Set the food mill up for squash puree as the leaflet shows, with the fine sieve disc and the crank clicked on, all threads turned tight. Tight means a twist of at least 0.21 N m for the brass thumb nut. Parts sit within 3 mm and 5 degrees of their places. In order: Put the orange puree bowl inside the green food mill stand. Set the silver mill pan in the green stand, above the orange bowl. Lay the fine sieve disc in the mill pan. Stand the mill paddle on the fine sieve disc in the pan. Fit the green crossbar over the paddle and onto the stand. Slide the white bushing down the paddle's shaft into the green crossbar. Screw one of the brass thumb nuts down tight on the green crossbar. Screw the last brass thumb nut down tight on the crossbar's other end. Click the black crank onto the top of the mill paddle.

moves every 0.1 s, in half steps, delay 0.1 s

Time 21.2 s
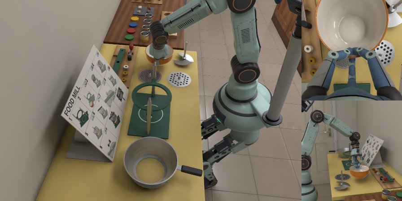C546 R520698515503590543582523447000t500496646i505504646m489508645e593596487

R555494399500478498500
R557498402500478500500
R561502402500478500500
R563504404498478498500
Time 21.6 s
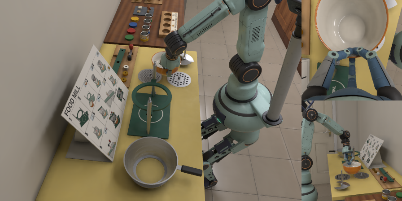C546 R532698493495590544590523462000t500496646i505504646m489508645e605593487

R563506404498478498500
R559508404500480500500
R557508400500480500500
R553508397500480498500
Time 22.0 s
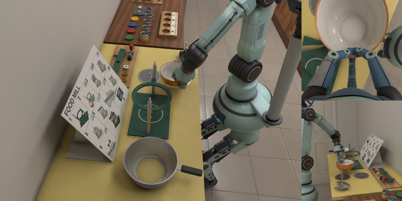C546 R545699472488590542595523477000t500496646i505504646m489508645e608592490

R550508395500480498500
R546508394500480498500
R540506392498480498500
R532506391498480500500
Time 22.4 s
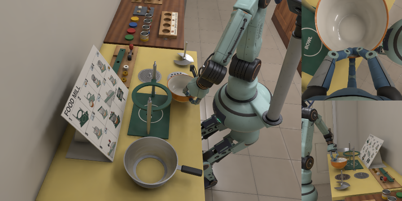C546 R555701449482590540597523492000t500496646i505504646m489508645e602593485

R526506388500480500500
R514504387502476500500
R498502391500476500500
R466502424500480500500
